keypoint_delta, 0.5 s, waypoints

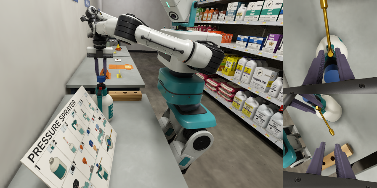R -246 194 1039, 28 88 -39, -73 46 50, 23. L -206 301 860, 0 100 2, 99 0 15, 26. Base. Camera 536, 3 41 91, 100 -6 0

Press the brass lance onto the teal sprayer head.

R500500500 L501389500513500502485500498
